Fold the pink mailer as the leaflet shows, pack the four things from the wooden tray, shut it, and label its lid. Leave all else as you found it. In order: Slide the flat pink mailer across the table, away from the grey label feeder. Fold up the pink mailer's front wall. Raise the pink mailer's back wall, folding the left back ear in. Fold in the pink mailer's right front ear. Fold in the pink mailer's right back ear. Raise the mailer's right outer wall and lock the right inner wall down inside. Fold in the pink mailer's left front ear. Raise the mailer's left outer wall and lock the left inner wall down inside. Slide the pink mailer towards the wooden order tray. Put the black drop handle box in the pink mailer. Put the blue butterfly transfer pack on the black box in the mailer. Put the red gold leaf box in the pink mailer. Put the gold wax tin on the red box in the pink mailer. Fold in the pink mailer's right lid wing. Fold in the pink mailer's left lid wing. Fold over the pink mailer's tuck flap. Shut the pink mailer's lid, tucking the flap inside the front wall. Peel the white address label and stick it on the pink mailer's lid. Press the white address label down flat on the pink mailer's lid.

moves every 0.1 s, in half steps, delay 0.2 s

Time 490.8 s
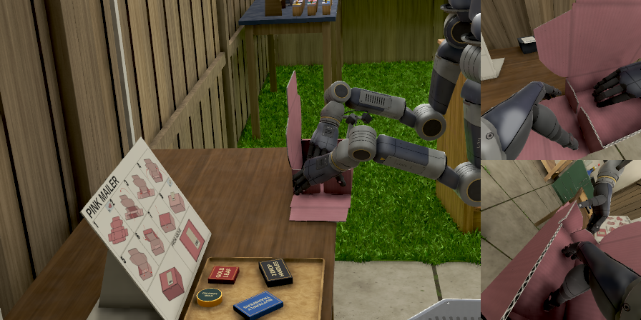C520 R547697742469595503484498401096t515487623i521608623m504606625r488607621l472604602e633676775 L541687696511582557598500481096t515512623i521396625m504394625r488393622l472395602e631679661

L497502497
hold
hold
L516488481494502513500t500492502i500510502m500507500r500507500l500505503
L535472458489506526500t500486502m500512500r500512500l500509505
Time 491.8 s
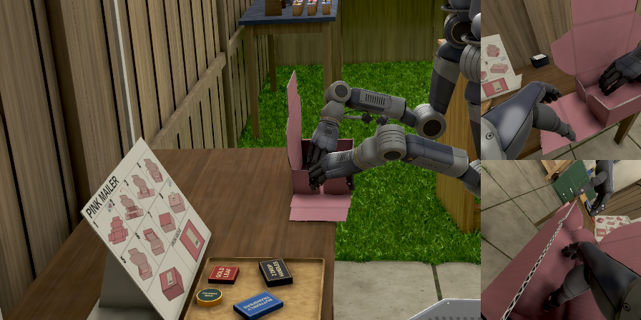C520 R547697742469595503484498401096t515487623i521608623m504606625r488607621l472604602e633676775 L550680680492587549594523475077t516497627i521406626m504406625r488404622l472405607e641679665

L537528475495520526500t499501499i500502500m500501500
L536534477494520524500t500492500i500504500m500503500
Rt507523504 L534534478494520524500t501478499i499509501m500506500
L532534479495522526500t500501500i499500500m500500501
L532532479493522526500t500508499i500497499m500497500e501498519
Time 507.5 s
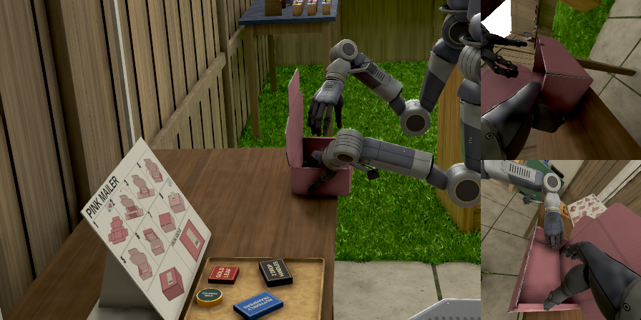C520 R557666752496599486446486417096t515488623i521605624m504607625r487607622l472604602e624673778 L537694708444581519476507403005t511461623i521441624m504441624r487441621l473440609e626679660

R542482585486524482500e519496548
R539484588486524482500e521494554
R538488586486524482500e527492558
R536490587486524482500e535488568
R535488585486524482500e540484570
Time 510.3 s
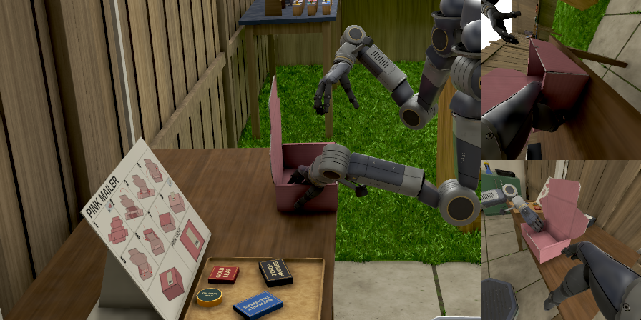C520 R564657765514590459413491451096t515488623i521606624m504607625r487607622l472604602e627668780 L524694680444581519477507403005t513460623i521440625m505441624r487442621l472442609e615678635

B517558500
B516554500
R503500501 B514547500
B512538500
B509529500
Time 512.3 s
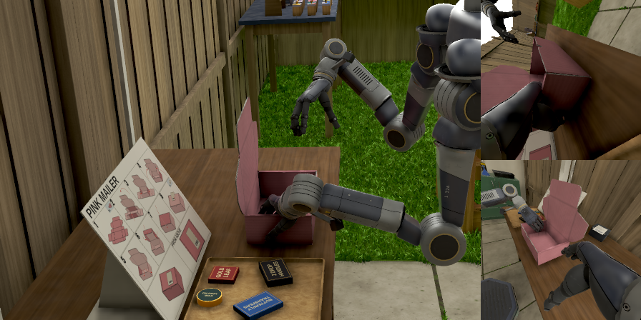C520 R545657725514590459413491451096t515488623i521606624m504607625r487607622l472604602e606668736 L505694639445582519477507403005t511461623i521441624m505441624r487442621l472442610e594678592

Lt500502500i500497500m500497500r500497500l500497500
Lt500503500i500496500m500496500r500496500l500495500
Lt501510500i500492500m500492500r500493500l499490500
Lt503513500i500491500m500492500r500491500l500489500
L501500497i500495500l501491500
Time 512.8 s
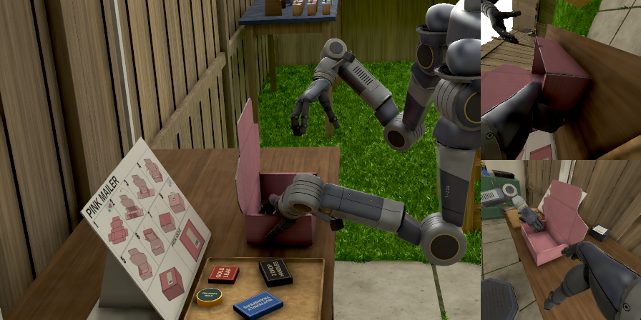C520 R545657725514590459413491451096t515488623i521606624m504607625r487607622l472604602e606668736 L505694640445581519477507403013t511465624i521437625m504437625r487438621l472438610e594678592

Li500498501r500495500
Lt501502501m500499501
hold
Lt501500500
hold
hold
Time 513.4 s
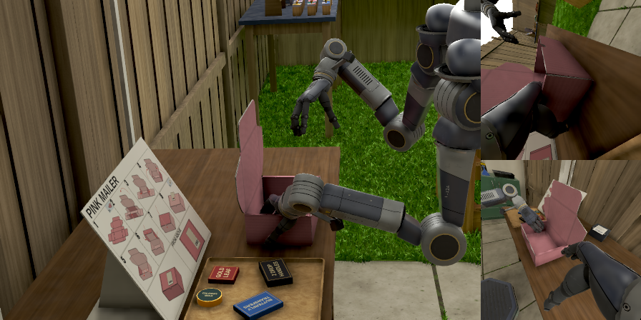C520 R545657725514590459413491451096t515488623i521606624m504607625r487607622l472604602e606668736 L505694639445581519477507403032t515477624i521430626m504430626r487429621l473427610e594678592

L506488498501496497500t500507500i500493500m500493500r500493500l499493500
L518464497502488488500t500509500i500491500m500491500r500491500l499491500
L529444497502482482500
L533436496503480480500
L532438494502480478500
L531438492502480478500
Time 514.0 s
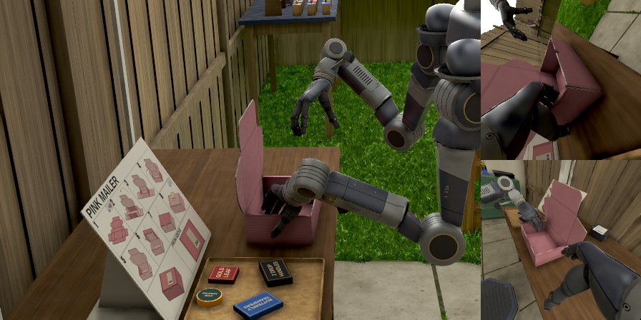C520 R545657725514590459413491451096t515488623i521606624m504607625r487607622l472604602e606668736 L509686639452586514488509401048t515485624i521421626m504421626r487421621l472419610e593678592

L530440488502480478500
L528444485502480478500
L523450476502480478500
L515460462502480478500
L506472448500480478500
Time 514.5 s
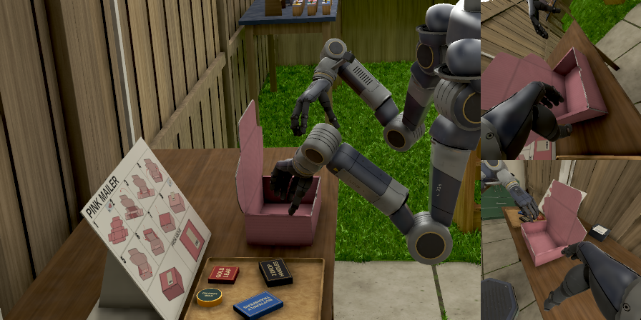C520 R545657725514590459413491451096t515488623i521606624m504607625r487607622l472604602e606668736 L518670636468595508509512401050t515485624i521421626m504421626r487420621l472419610e586677591

L499480438500478478500
L497486432502480478500
L494486431502480478500
L495486438501482480500
L497490449500484485500e480488471
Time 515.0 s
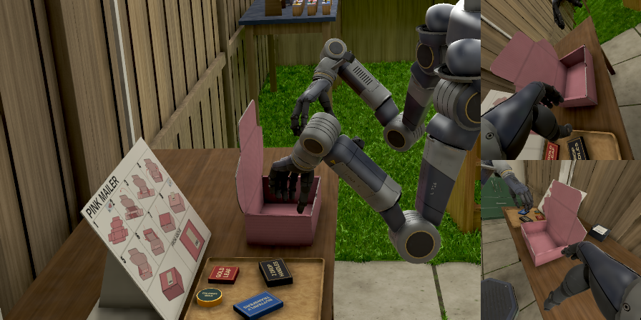C520 R545657725514590459413491451096t515488623i521606624m504607625r487607622l472604602e606668736 L519664620488599505531509405050t515485624i521421626m504421626r487420621l472419610e578674588

L499494464500488489500e491490471
L502496482e494494485
hold
hold
hold
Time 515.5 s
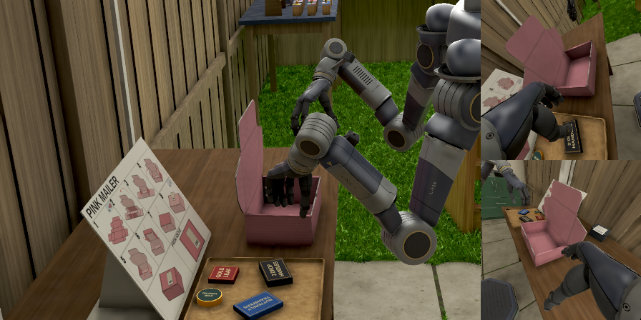C520 R545657725514590459413491451096t515488623i521606624m504607625r487607622l472604602e606668736 L519662610498600505541505409050t515485624i521421626m504421626r487420621l472419610e574672583

hold
hold
L504498499
hold
L504498499
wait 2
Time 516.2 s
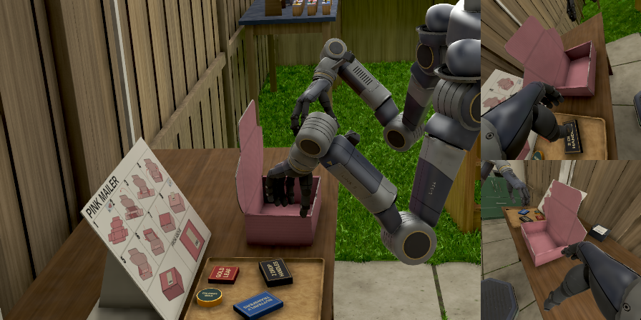C520 R545657725514590459413491451096t515488623i521606624m504607625r487607622l472604602e606668736 L519662610497600505541505409050t515485624i521421626m504421626r487420621l472419610e574672583

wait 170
L502500499500498500500
L499502496499486498500t500509500i500491500m500491500r500492500l500491499e509500490
L493504492499474498500t500514500i500486500m500486500r500486500l501489498e516504485
L492506490500468500500e517506493
L492506490500468500500
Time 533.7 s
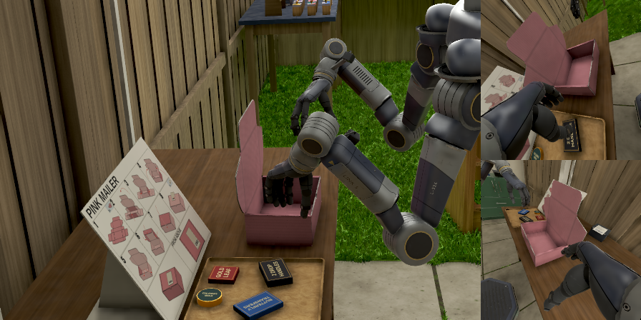C520 R545657725514590459413491451096t515488623i521606624m504607625r487607622l472604602e606668736 L518662610498600504548505412059t515490624i521416626m504416626r487416621l472413609e575672582

L493506492500468500500l500499500
L491506493499468498500
L492508490499468498500l499499500
L492508490500468500500l499498499
L493506492500468500500
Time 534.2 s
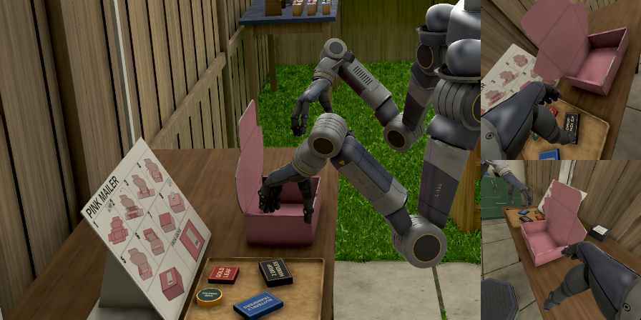C520 R545657725514590459413491451096t515488623i521606624m504607625r487607622l472604602e606668736 L515664608498600503572503431077t515499624i521407626m504407626r487406621l473407608e579674582

L491506493499468498500
L490506491499468498500
L492506490498468501500
L492506490498468501500
L490506491500468500500
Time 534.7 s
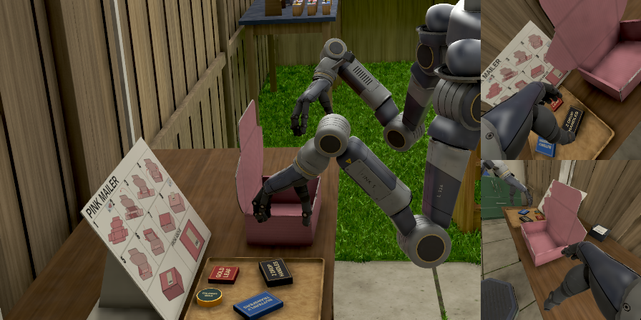C520 R545657725514590459413491451096t515488623i521606624m504607625r487607622l472604602e606668736 L512666605498600502590502456077t515500624i521407626m504407626r487406621l473409608e582675585

L493506492499468498500
L493508492499468498500
L490506491500466500500
L490506491500468500500
L492506490499468498500
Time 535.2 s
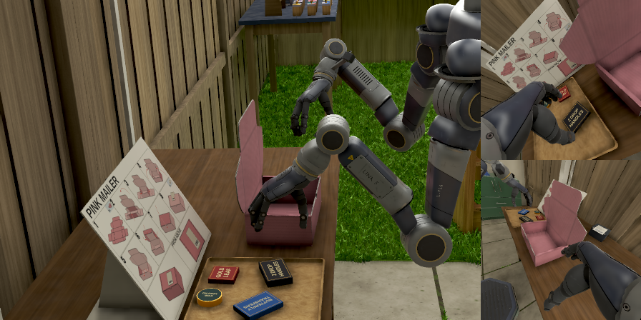C520 R545657725514590459413491451096t515488623i521606624m504607625r487607622l472604602e606668736 L510668603499600501599501486077t515500624i521407626m504407626r487406621l473409608e584676587

L493508492499468498500
L493506492497474499500
L495504493498480501500
L499500496500488500500
hold
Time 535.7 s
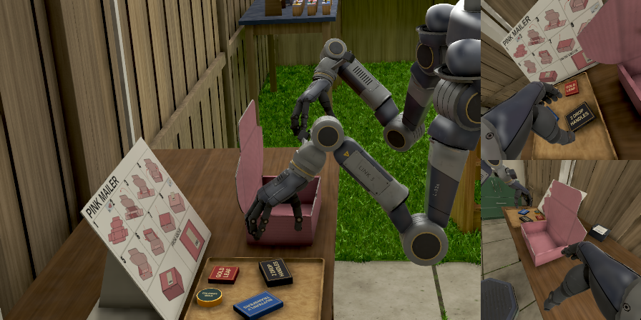C520 R545657725514590459413491451096t515488623i521606624m504607625r487607622l472604602e606668736 L507670601500600500599500514077t515500624i521407626m504407626r487406621l473409608e583676588

hold
L501500497
hold
hold
hold
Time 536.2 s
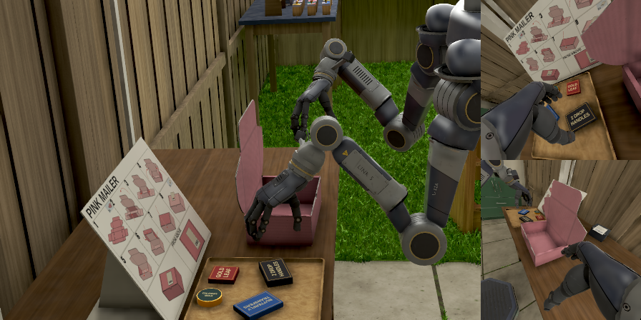C520 R545657725514590459413491451096t515488623i521606624m504607625r487607622l472604602e606668736 L507670601500600500598500517077t515500624i521407626m504407626r487406621l473409608e583676588

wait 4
L500540500
L499580503
L501594502
L502588499
L502568499
L502544499
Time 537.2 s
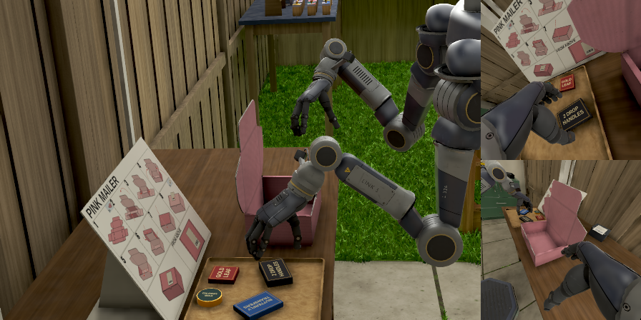C520 R545657725514590459413491451096t515488623i521606624m504607625r487607622l472604602e606668736 L506684601500600500598500517077t515500624i521407626m504407626r487406621l473409608e593678591

L501522497
L501506497
hold
Lt500494501i500503500m500504500r500505500l500502501
Li500504500m500505500r500506500
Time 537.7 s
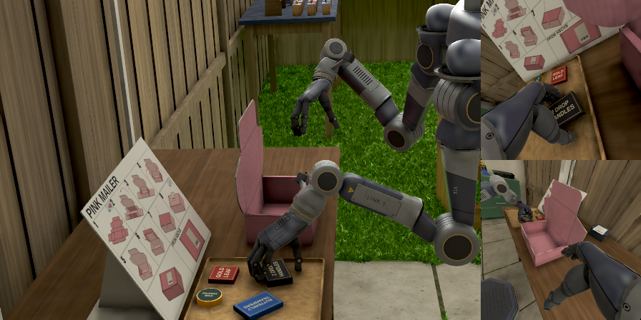C520 R545657725514590459413491451096t515488623i521606624m504607625r487607622l472604602e606668736 L506695601500600500598500517077t515500624i521407626m504407626r487406621l473409608e601679592

Lt500495500i500504500
Lt501500500i500500499m500500499
Lt500496500i500502500m500501500
Lt500499500i500501500
Lt500495500i500503501m500502500
Lt500500499i500502500m500501500
Lt500498500i500504500m500504500r500505500l500503500
Lt500491500i500511500m500512500r500513500l500511500
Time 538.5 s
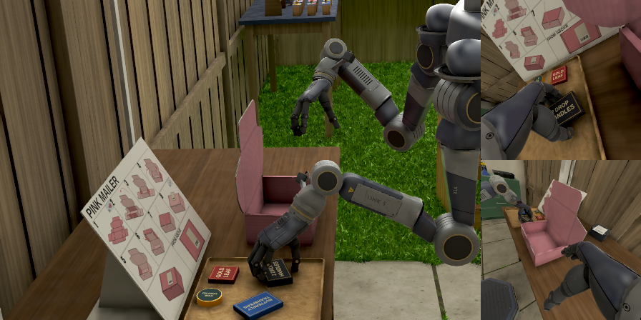C520 R545657725514590459413491451096t515488623i521606624m504607625r487607622l472604602e606668736 L506695601500600500598500517063t515491625i521413626m504413625r487412621l473411609e601679592

Lt500488500i500512500m500512500
Lt500489500i500512500m500512500r500512500l499510500
Lt500498500i500500499m500499500r501500500l499502500
Lt500492499i500500499m500499499r501500500
Lt500487498i500502499r501501500
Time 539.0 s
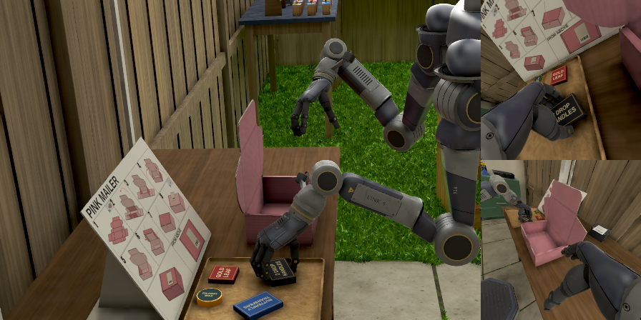C520 R545657725514590459413491451096t515488623i521606624m504607625r487607622l472604602e606668736 L506695601500600500598500517052t516489625i521422626m504423626r487424622l473423609e601679592

Lm500501499r500501500
Lt499487498i500507499m500505499l500502500
Lt499488499i500508500
hold
Li500507500
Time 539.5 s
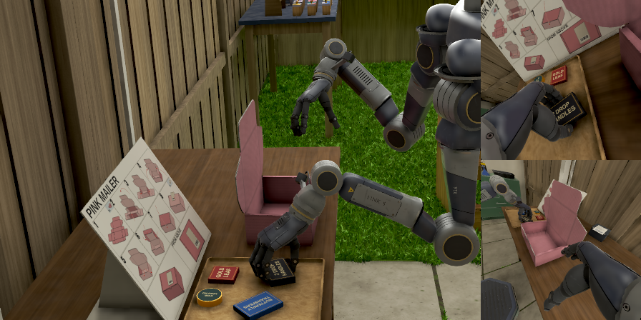C520 R545657725514590459413491451096t515488623i521606624m504607625r487607622l472604602e606668736 L506695601500600500598500517051t516486624i521420625m504420625r487421622l472423609e601679592

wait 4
L502496499
L502484499
L500468500
L501446502
L503432503
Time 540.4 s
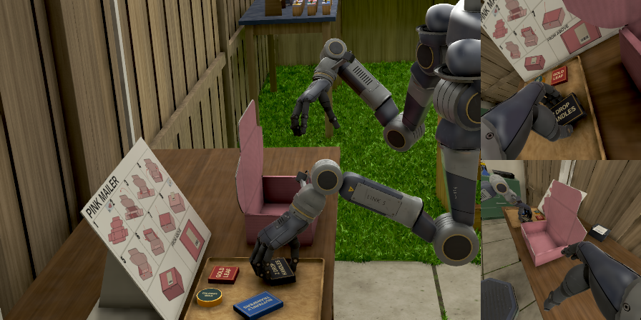C520 R545657725514590459413491451096t515488623i521606624m504607625r487607622l472604602e606668736 L506694601500600500598500517051t515487625i521421626m504421625r487421622l472424609e600679592

L503452503
hold
hold
hold
hold
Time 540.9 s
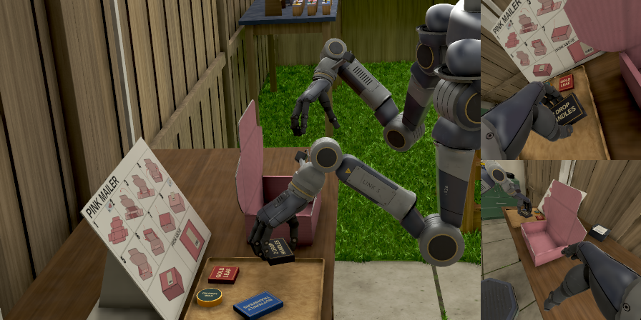C520 R545657725514590459413491451096t515488623i521606624m504607625r487607622l472604602e606668736 L506683602500600500598500517051t515487625i521421626m504421625r487421622l472424609e592678591

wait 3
L507458512
L515422528
L524426551
L530450570
L529472585500506500500
L524488594500512500500
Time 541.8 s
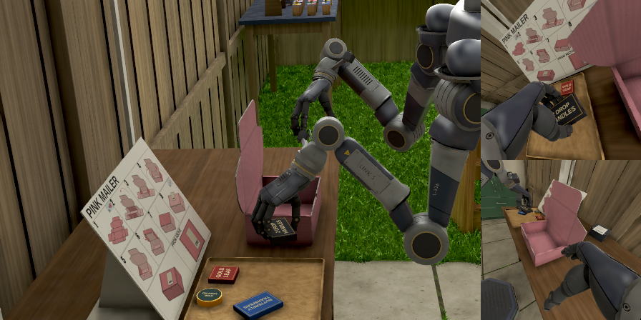C520 R545657725514590459413491451096t515488623i521606624m504607625r487607622l472604602e606668736 L509671608500600500598500517051t515487625i521421626m504421625r487421622l472424609e584676590

L517498599500516500500
L512504601502520499500
L510506601502520499500
L510506601500520500500
L510504601500520500500
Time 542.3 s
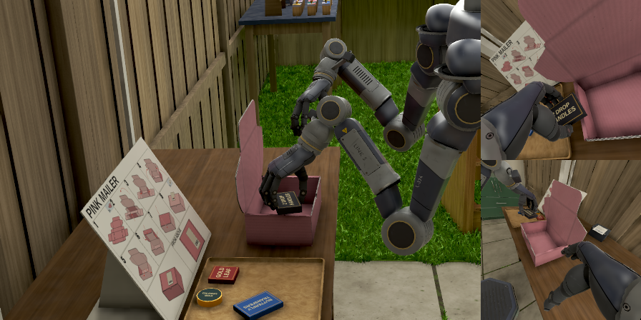C520 R545657725514590459413491451096t515488623i521606624m504607625r487607622l472604602e606668736 L515668634500600500600500506051t515487625i521421626m504421625r487421622l472424609e576674596

L509506600502522499500
L509510595503522501500e474482527
L511518588503518501500
L507538568500512500500
L506560549500508500500
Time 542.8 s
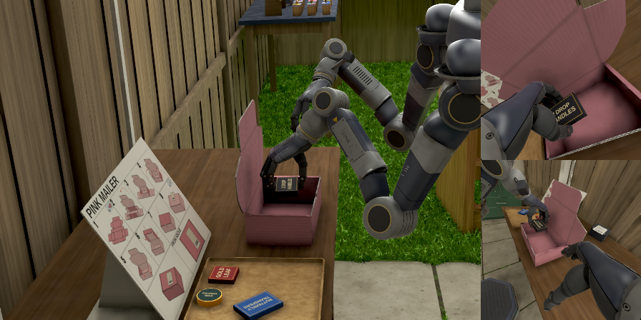C520 R545657725514590459413491451096t515488623i521606624m504607625r487607622l472604602e606668736 L517670662500600500599500486051t515487625i521421626m504421625r487421622l472424609e569669605

L505580528
L505588513
L504566505
L502538499
L501524497
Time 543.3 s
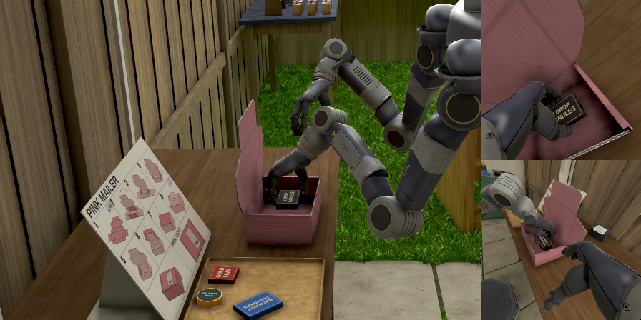C520 R545657725514590459413491451096t515488623i521606624m504607625r487607622l472604602e606668736 L518688675500600499598500480051t515487625i521421626m504421625r487421622l472424609e573672606

L501520497
L501512497
hold
hold
hold
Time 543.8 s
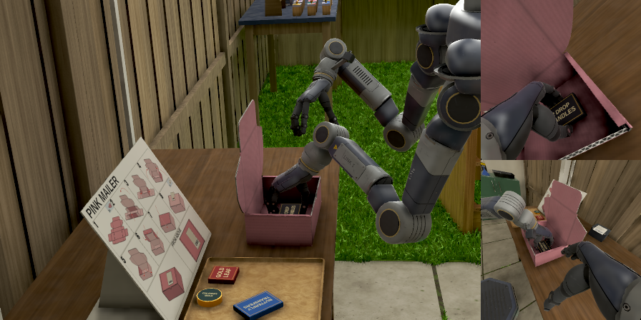C520 R545657725514590459413491451096t515488623i521606624m504607625r487607622l472604602e606668736 L519696675500600500598500480051t515487625i521421626m504421625r487421622l472424609e576673604

hold
L501496497
hold
Lm501503500r500502499
hold
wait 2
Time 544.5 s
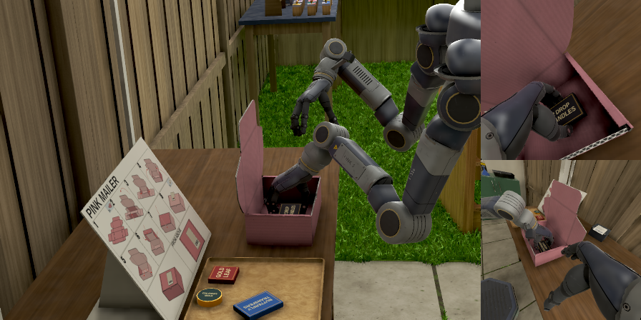C520 R545657725514590459413491451096t515488623i521606624m504607625r487607622l472604602e606668736 L518695675500600500598500480051t515487625i521421626m505421626r487421621l472424609e576673604

hold
Lt499490499i500505500r500501500
Lt500496500i500502500m500501500
Lt500501500i500499500m500499500r500499500l500499500
Lt500502500i500498500m500498500r500498500l500498500
Lt500503500i500497500m500496500r500496500l500496500
Lt500504500i500496500m500496500r500496500l500495500
Lt500506500i500493500m500493500r500493500l500489500
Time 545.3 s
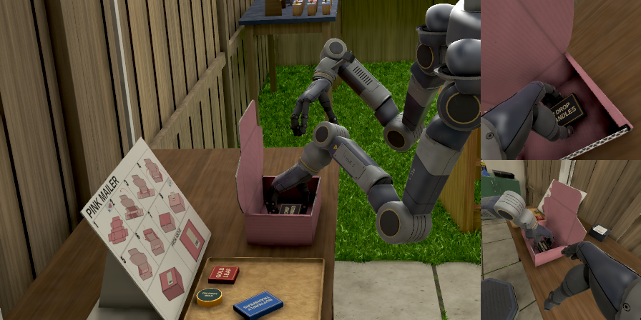C520 R545657725514590459413491451096t515488623i521606624m504607625r487607622l472604602e606668736 L518695675500600500598500480055t515489625i521419626m505419626r487419621l472423609e576673604

Lm499495500r500494500
hold
Lt500501500l500497499
hold
hold
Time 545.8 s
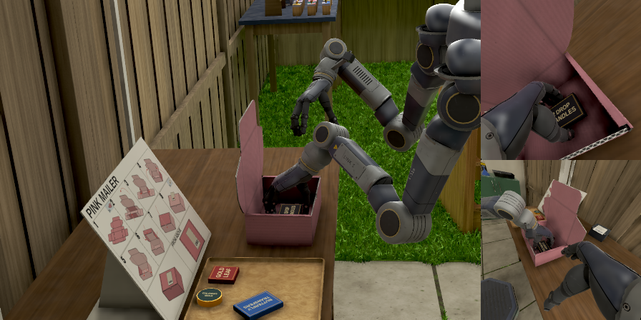C520 R545657725514590459413491451096t515488623i521606624m504607625r487607622l472604602e606668736 L518695675500600500598500480068t515495625i521412626m504412626r487411621l472411609e576673604

L501496497
L501476497
L501452497t500504500i500496500m500495500r500495500l500496499
L502428493t500505500i500494500m500494500r500494500l500495498
L499412486t500505500
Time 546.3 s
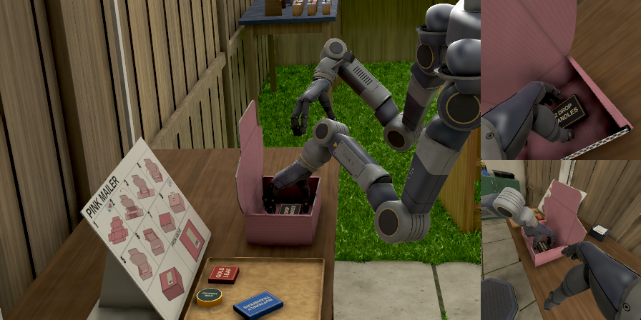C520 R545657725514590459413491451096t515488623i521606624m504607625r487607622l472604602e606668736 L518692675500600500598500480069t515495625i521411626m504412626r487411621l472409609e576673604

L497416471500504500500
L497434454500508500500
L496458431500514500500e498502467
L494476412500520500500
L494486403500522500500
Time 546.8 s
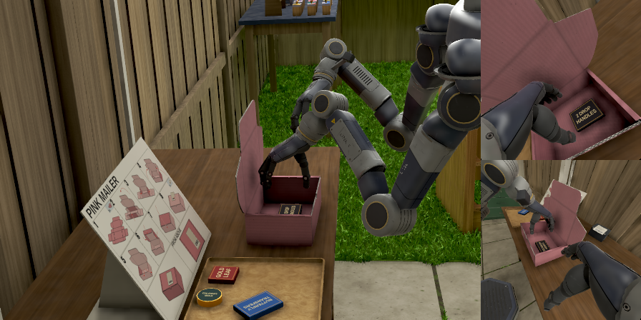C520 R545657725514590459413491451096t515488623i521606624m504607625r487607622l472604602e606668736 L517672668500600500597500476080t515501625i521406626m504406626r487406621l473406607e569669606

L494490402500522500500
L494492402500522500500
L494492402499522498500
L493490400499522498500
L493490400500522500500
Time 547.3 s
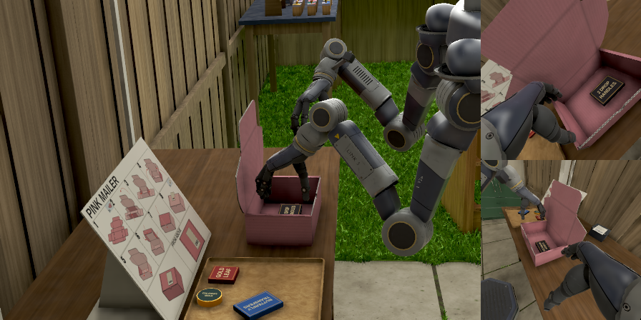C520 R545657725514590459413491451096t515488623i521606624m504607625r487607622l472604602e607668736 L515669641500600500590501456080t515501625i521406626m504406626r487405621l473406607e576674594

L491492400498522501500
L485496403498520501500
L480500405500520500500
L473502405500520500500
L472504406498518501500
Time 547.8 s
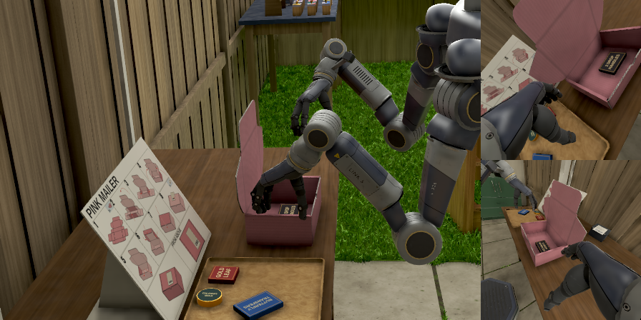C520 R545657725514590459413491451096t515488623i521606624m504607625r487607622l472604602e606668736 L512667614500600500579500439080t515501625i521406626m504406626r487405621l473406607e579674586

L470506407498518501500
L468506407500518500500
L468506407500518500500
L468506407498518501500
L471506408498518501500
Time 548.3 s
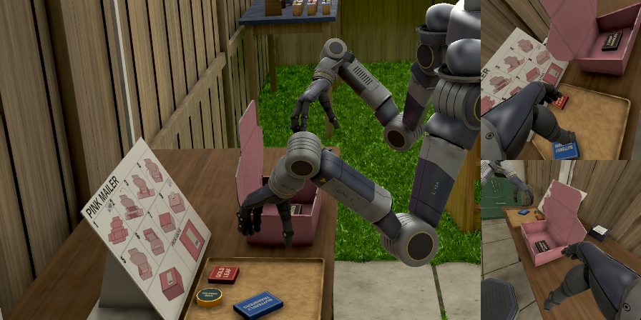C520 R545657725514590459413491451096t515488623i521606624m504607625r487607622l472604602e606668736 L503669589500600501567501426080t515501625i521406626m504406626r487405621l473406607e573670578

L476504421500514500500
L480502439500510500500
L489502466498506501500
L498500490
L502498499
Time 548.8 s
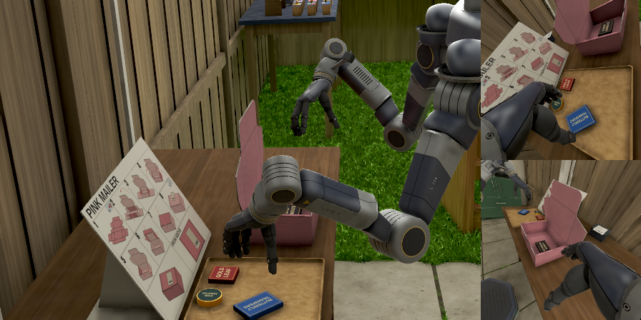C520 R545657725514590459413491451096t515488623i521606624m504607625r487607622l472604602e607668736 L495670568500600501556500417080t515501625i521406626m504406626r487405621l473406607e566662567

hold
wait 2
L503500501
L503500503
hold
hold
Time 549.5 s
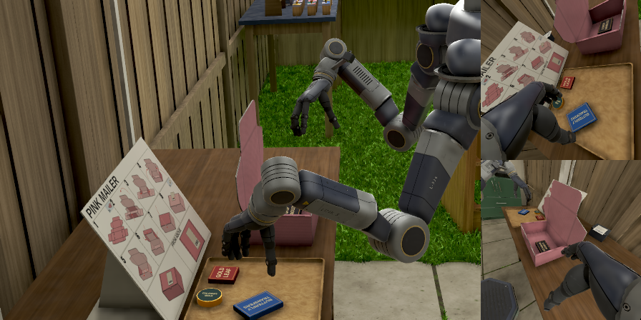C520 R545657725514590459413491451096t515488623i521606624m504607625r487607622l472604602e606668736 L495670568500600500556500417080t515501625i521406626m504406626r487405621l473406607e565661566

hold
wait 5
L503538503
L504578505
L504596505
L503590503e532522511
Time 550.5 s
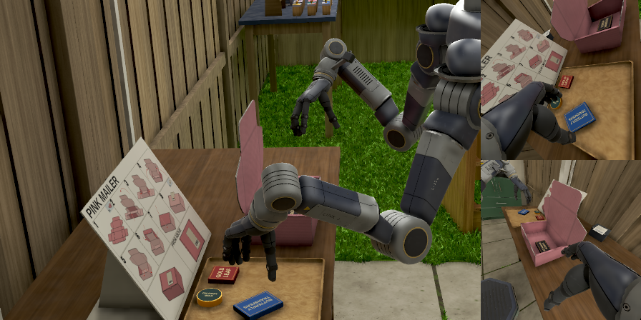C520 R545657725514590459413491451096t515488623i521606624m504607625r487607622l472604602e606668736 L496676568500600500556500417080t515501625i521406626m504406626r487405621l473406607e567663567

L503568501e524516506
L502542499
L503520501
hold
hold
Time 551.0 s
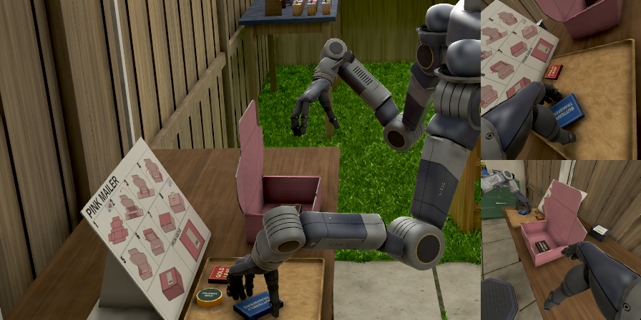C520 R545657725514590459413491451096t515488623i521606624m504607625r487607622l472604602e606668736 L496695569500600500556500417080t515501625i521406626m504406626r487405621l473406607e574668571

L502498499t500497500i500502500m500503500r500505500l500503501
Lt500496500i500503500m500504500r500506500
Lt500496500m500504500
Lt500496500i500503500m500503500
Li500503500
Lt500501500i500498500m500500499
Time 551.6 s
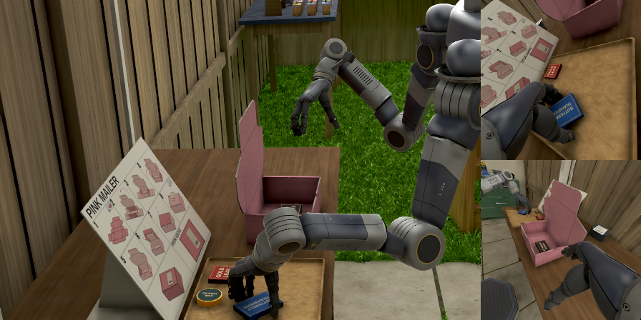C520 R545657725514590459413491451096t515488623i521606624m504607625r487607622l472604602e606668736 L496695569500600500556500417072t515497625i521409626m504410626r487411621l473412609e574669571

Lt500496500i500501500m500502499
Lt500499500m500501500
Lt500497500i500501500
Lt500501500i500501500
Lt500498500i499500500m500501500r500504500l499502500
Lt500493500i500502500m500502500l499502500
Lt500494500i500505500m500507500r500507500l499504500
Lt500490500i500510500m500512500r500512500l499506499
Lt500490500i500510500m500512500r500512500
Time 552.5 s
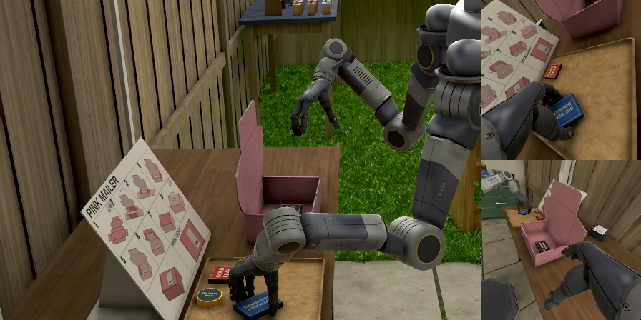C520 R545657725514590459413491451096t515488623i521606624m504607625r487607622l472604602e606668736 L496695569500600500556500417063t515490625i521411626m504413625r487415621l473416611e574668571

Lt500502500i500510500m500499500r500499500
Lt499499499i500499499m500500499r501500500
Lt499493499i500499499m500501499r501501500
Lt500486499i500501499m500504499r500501500
Li500504500r500501500
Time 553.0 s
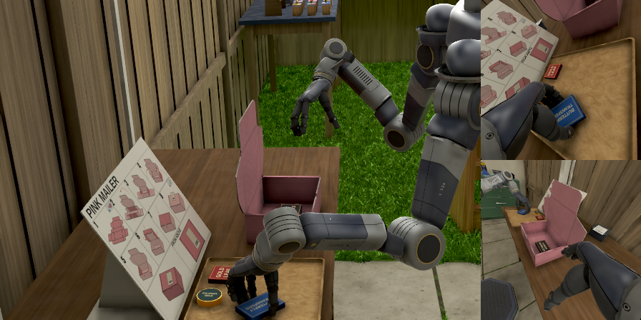C520 R545657725514590459413491451096t515488623i521606624m504607625r487607622l472604602e606668736 L496695569500600500556500417056t515490624i521419626m504419625r488420622l473422609e574668571

Lt500487499i500506500m500506499r500502500l500502500
hold
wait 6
L502496499
L502484499
L503468501
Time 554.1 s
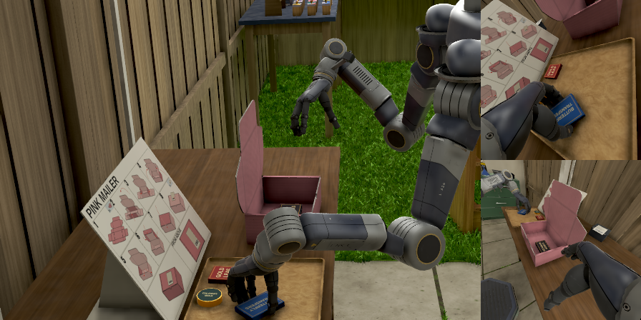C520 R545657725514590459413491451096t515488623i521606624m504607625r487607622l472604602e606668736 L496695569500600500556500417053t516487625i521419625m504420625r488421622l473423609e574669571

L501446504
L502434506
L501454504
L503482501
hold
